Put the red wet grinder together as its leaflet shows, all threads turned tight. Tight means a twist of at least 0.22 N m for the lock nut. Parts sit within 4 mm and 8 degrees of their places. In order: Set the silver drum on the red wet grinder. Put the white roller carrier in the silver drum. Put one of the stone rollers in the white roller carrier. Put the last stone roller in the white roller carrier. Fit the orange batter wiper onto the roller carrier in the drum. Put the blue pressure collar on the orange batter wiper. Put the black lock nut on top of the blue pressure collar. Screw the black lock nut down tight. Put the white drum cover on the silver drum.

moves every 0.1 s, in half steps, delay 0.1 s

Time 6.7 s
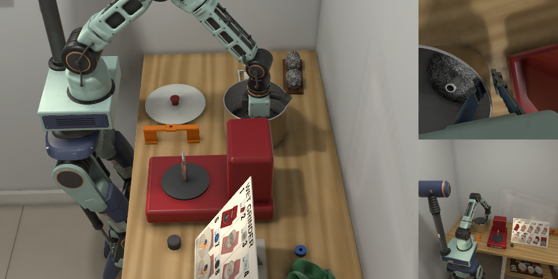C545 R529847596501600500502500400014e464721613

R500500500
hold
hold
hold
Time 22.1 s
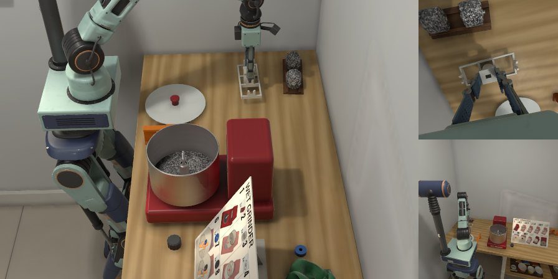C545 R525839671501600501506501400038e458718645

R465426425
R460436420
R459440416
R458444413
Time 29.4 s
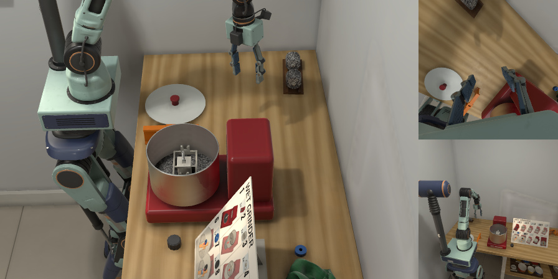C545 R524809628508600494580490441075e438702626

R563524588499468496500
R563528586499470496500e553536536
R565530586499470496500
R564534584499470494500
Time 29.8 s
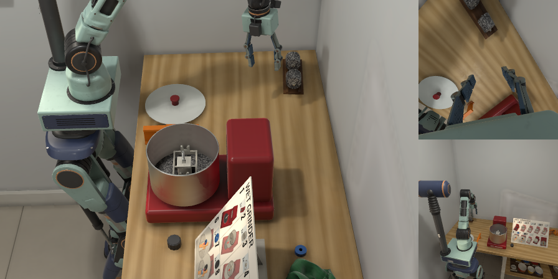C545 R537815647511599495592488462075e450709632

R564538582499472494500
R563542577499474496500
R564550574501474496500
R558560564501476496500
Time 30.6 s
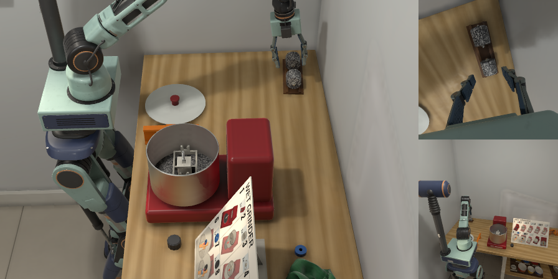C545 R561837674516599499599484495075e473735645

R502512499
R500502498
hold
hold
R504518499
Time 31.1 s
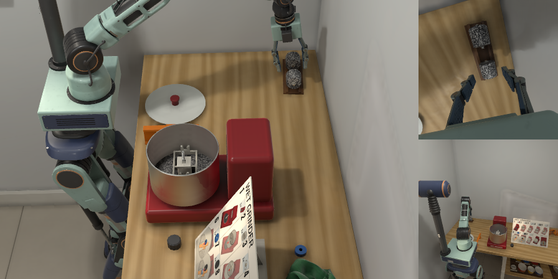C545 R561840674517598500598483496075e474737645

R506538499500502500500
R509550498
R510548500
R506540499
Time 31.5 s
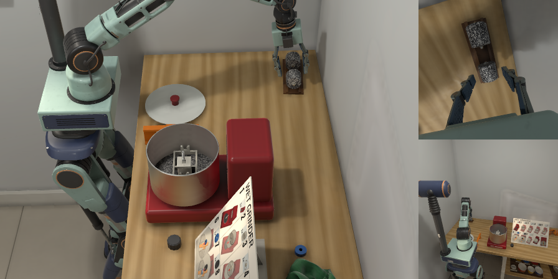C545 R563846674517599500598483495075e477741645

R504528499
R502514499
hold
R500500500
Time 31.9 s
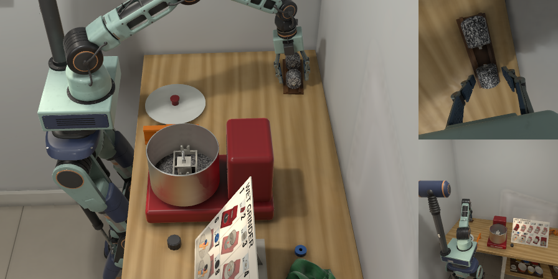C545 R564853674517598500598483495075e479745646

hold
R500500500500500500460
R500500500500500500460
R500500500500500500460
R500500500500500500460
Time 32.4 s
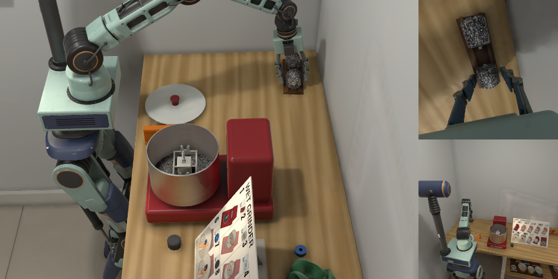C545 R564853674517598500598483495063e479745646

R500500500500500500460
R500500500500500500490
R500500500500500500490
R500500500500500500490
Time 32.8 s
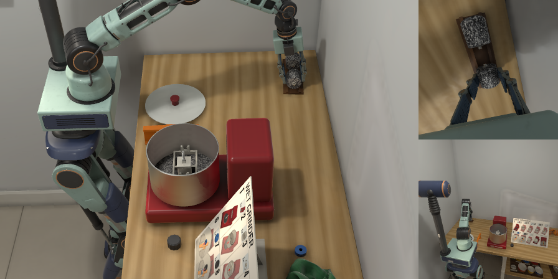C545 R564853674517598500598483495051e479745646

hold
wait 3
R500478500
R500454500
R496428493
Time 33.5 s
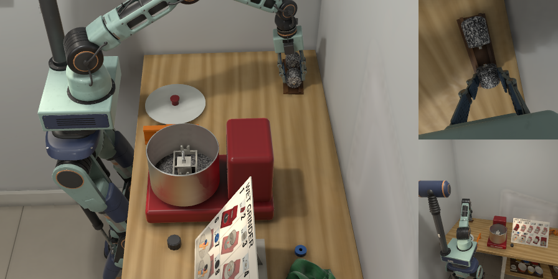C545 R564850674517598500598483495050e478744646

R486416480
R469416457501500502500
R454428437
R446442425499498504500
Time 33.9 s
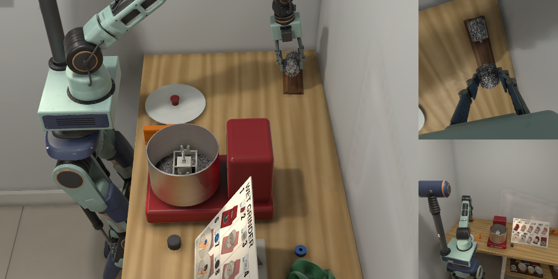C545 R559834668517599500598483495050e473733641

R444450425499498504500
R443456422501500504500
R442458420501500504500
R440462417499498506500
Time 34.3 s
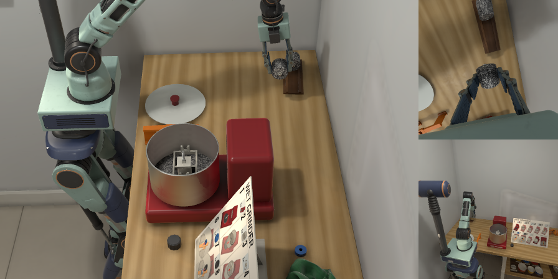C545 R547823651515599501599485496050e461718631

R440464419
R440466419499500504500
R440466417501500506500
R441466415
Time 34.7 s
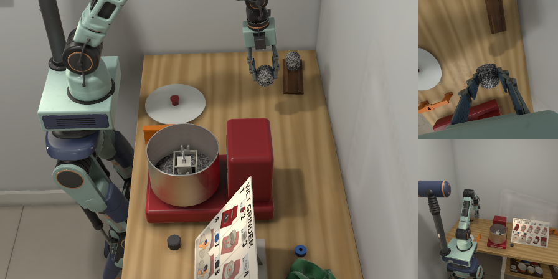C545 R534816633513599500599487497050e449708623

R440466417499498504500
R438464417499498504500
R439464415501500506500
R442466416
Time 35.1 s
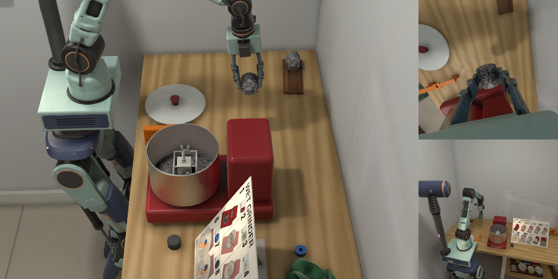C545 R521808615510599501599490498050e437701617

R443466416499500504500
R442466418499498504500
R441468415499498506500
R443472414
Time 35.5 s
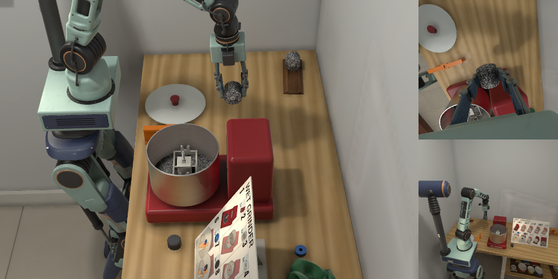C545 R509801596508600501600492499050e426698615

R442474411499500504500
R442478409499498504500
R444482410499498504500
R444490408499500504500
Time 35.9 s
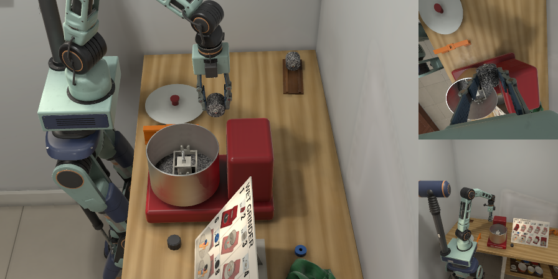C545 R496797577505600500600495500050e420696613

R446496408499500504500
R449502407
R451508406499500504500
R451520408
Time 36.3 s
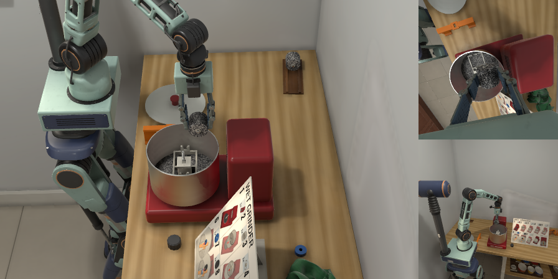C545 R485796557503600501600497500050e419697609

R454532412499498504500
R463548431
R477560451
R487570476498500501500
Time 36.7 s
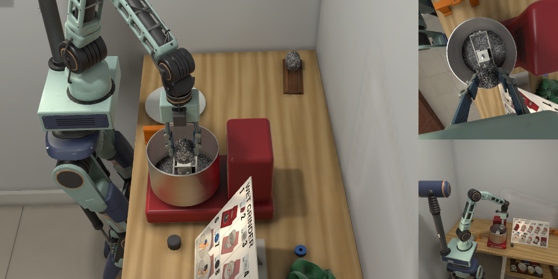C545 R476805540501600501600499501050e423700601

R496570493
R500558502
R501538502
R500516502
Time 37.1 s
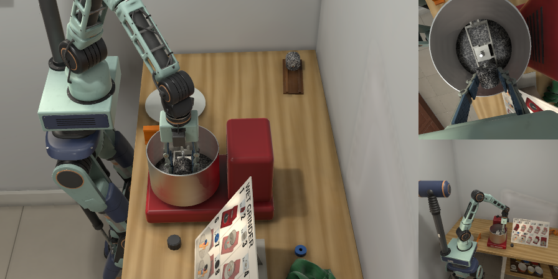C545 R475819538500600500600500501050e428703596

R500504500
hold
hold
R501502502
R501508502
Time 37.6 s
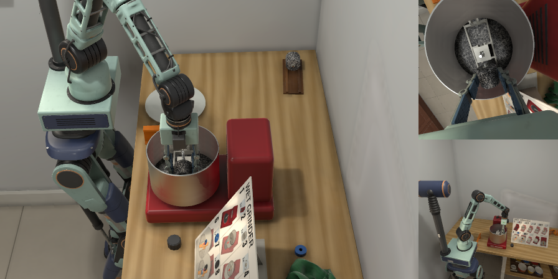C545 R475820538500600500600500501050e429703595

R500518502
R500522500
R500526500
R500526502
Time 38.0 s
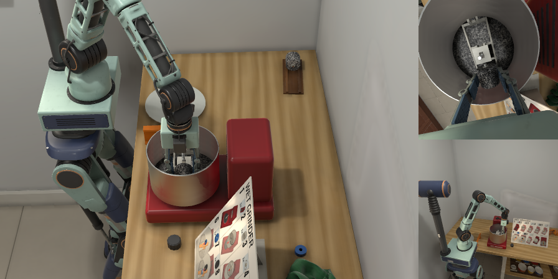C545 R476825538500600500600500501050e430704594

R500526502
R500524500e514508495
R500522500e514508495
R500520502e510506494
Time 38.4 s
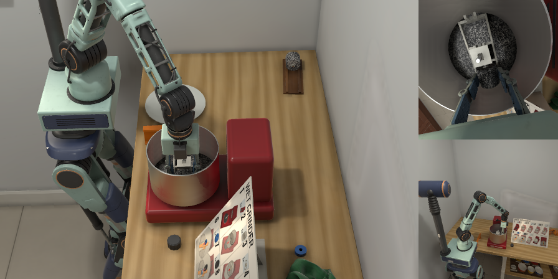C545 R476831538500600500600500501050e433706592

R500510500e505502497
hold
hold
R500500500500500500513
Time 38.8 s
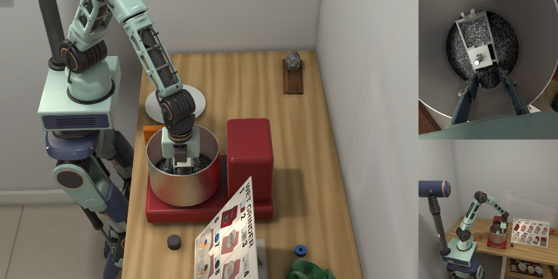C545 R476833538500600500600500501050e434707591

hold
hold
hold
R500496502
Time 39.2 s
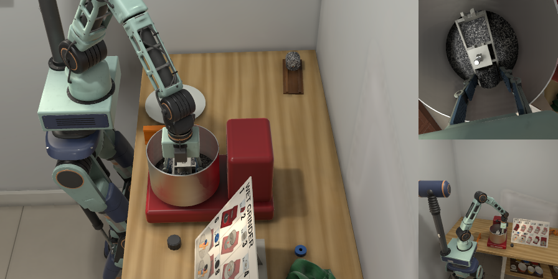C545 R476833538500600500600500501064e434707591

R500478502
R500454502500500500511
R501434506
R504422517500500498500
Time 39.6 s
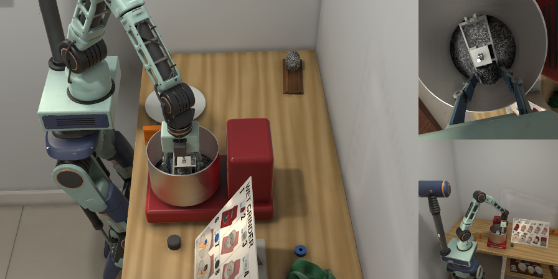C545 R475826539500600500600500501071e432705593

R512422544501500496500
R520430571501500496500
R526442589501500496500
R530456594501500496500
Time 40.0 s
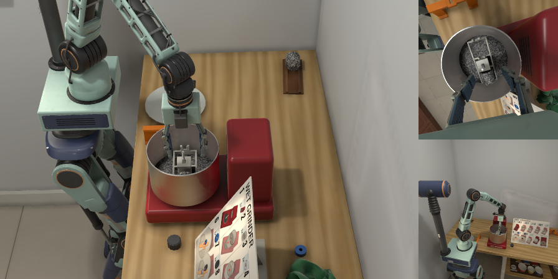C545 R478810550503600500600497501075e423699603

R535468599501500496500
R539478602501502496500
R543490601501502494500
R546498598501500494500
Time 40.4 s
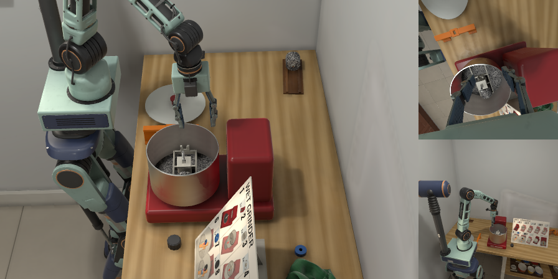C545 R486804571507600499600493500075e416696613

R548504596501500494500
R550508599501500494500
R552512597501500494500
R552516597502500492500
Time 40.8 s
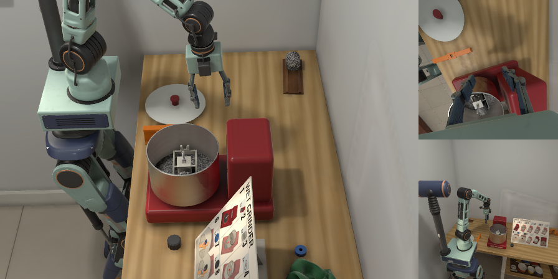C545 R496805593511599499599489500075e415695617

R553518593502500492500
R551518593502500492500
R553520595502500492500
R554520598502500492500
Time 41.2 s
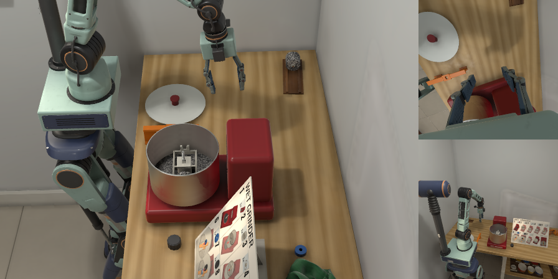C545 R507809614516599500599484499075e420696619

R553518593499500494500
R553518595500500492500
R551518593502500492500
R553518593502500492500
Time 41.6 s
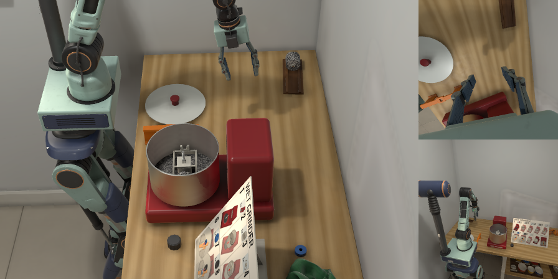C545 R519813634520598500598480499075e429698622

R555518596500500492500
R553518595500500492500
R553518595500500492500
R553518593
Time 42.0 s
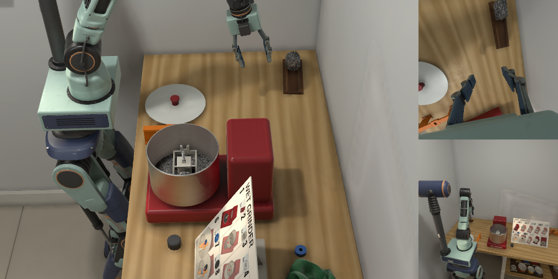C545 R530817655525597500597475499075e441703628

R555520594501500494500
R556522592502500492500
R554524590500500492500
R554526590500500492500
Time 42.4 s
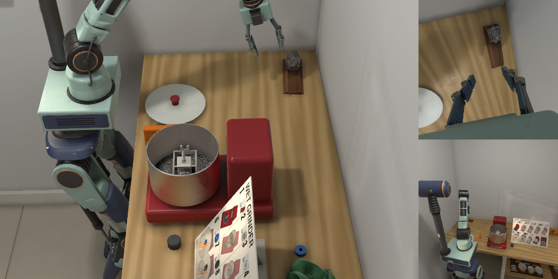C545 R542821676529596500596471498075e452712638

R555534588
R556542582501500494500
R554554565501500494500
R546562548499500494500
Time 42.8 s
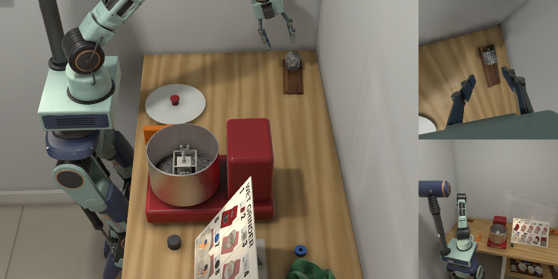C545 R554829694532595500595468498075e463724650

R533554525
R521540507
R511520499
R503506497
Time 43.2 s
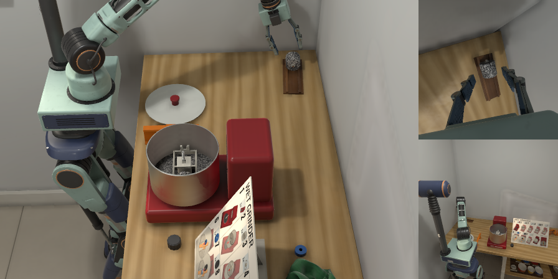C545 R560840699533594499594467498075e469736657

hold
hold
R506518499502502499500
R512538501
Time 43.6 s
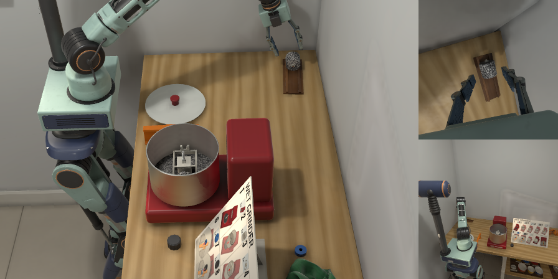C545 R560840699534594500594466498075e470737657

R516550500500502500500
R518546500
R515538499
R509526498
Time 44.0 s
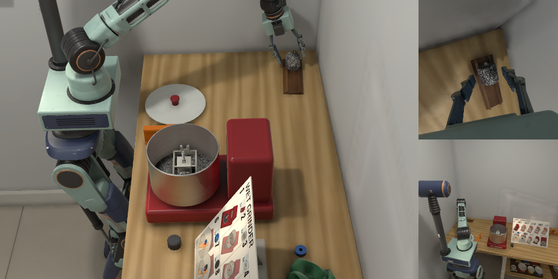C545 R564850699534594500594466496075e473743658

R504512499
hold
R500500500
R500500500500500500460
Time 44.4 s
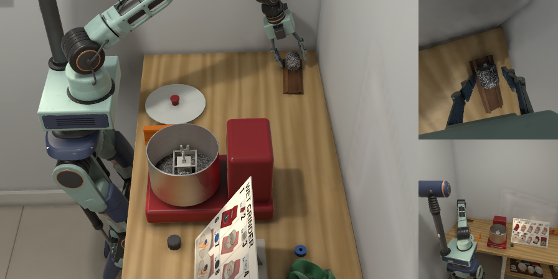C545 R564853699534594500594466496075e474746659

R500500500500500500460
R500500502500500500460
R500500502500500500460
R500500500500500500460
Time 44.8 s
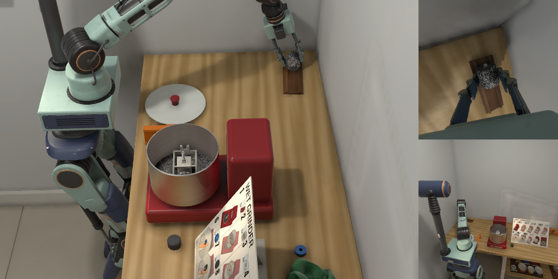C545 R564853699534594500594466496051e474746659

R500500500500500500490
R500500500500500500490
R500500500500500500490
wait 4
R500478500
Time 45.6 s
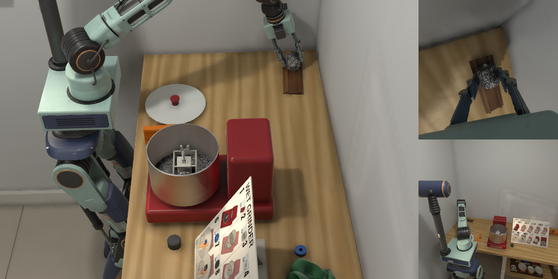C545 R564853699534594500594466496050e474746659

R498454500
R496428493
R486416480500500502500
R473418458501500504500
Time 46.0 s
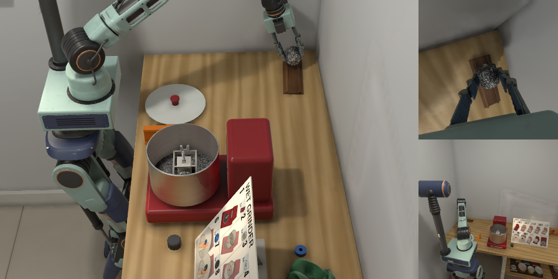C545 R564844699534594500594466496050e472741657

R460426437501500504500
R451440424501500506500
R445448421
R443458420498500508500
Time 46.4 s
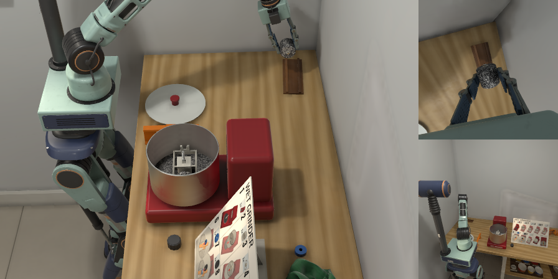C545 R556829687532595500595468497050e465725647

R442460418500500508500
R442464416500498508500
R443466414500498508500
R442468416500500508500
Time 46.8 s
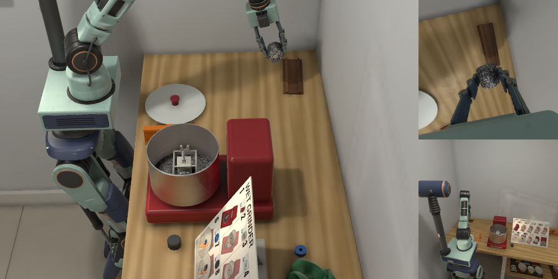C545 R544820669528596501596472497050e454713636

R441470415500500508500
R441470415500500508500
R442470416498500508500
R442470416498498508500
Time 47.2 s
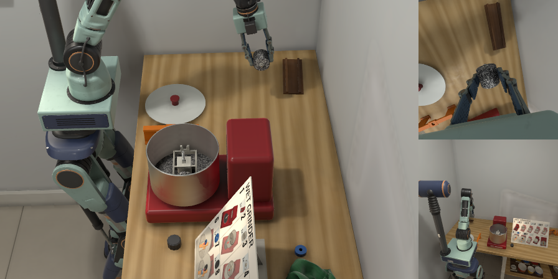C545 R532814651523597501597477498050e442704626

R442470418500498508500
R441472413500500508500
R443472414500500508500
R441474413500500508500
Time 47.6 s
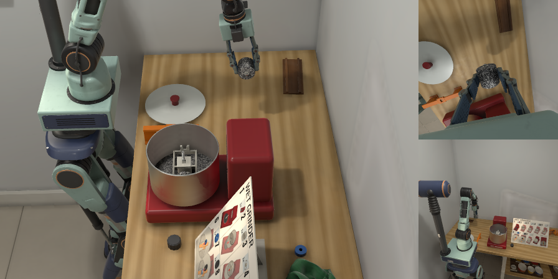C545 R519808632518598501598482499050e430699621

R442474416500500508500
R443474414498500508500
R443476414498498508500
R442478411500498508500
